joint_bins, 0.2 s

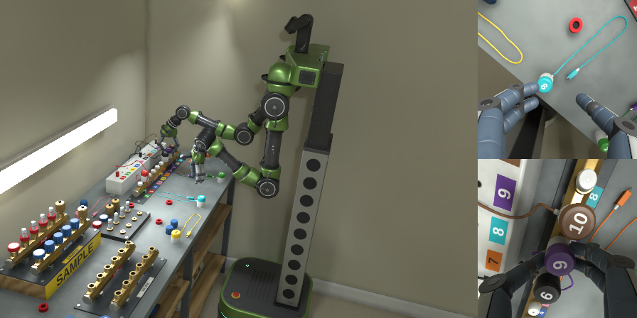R joints -9 25 83 11 -71 163, 664 -113 96, -1 -1 -100, -91 -43 1, 27, tips 0 -21 143, 12 23 145, -12 23 145. L joints 8 -9 135 34 -100 136, 398 203 143, 0 0 -100, 64 -77 0, 49, tips 0 34 145, 12 -32 146, -12 -33 146. Torso joints 628. Base. Camera -162 2007 1119, 18 -89 -41, -96 -25 10

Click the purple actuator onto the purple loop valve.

128 129 132 128 123 129 25 128 128 128 128 128 128 128 128 128 128 128 128 128 128 128 100 128 128 128 128 128 128 128 128 128 128 128 128 128
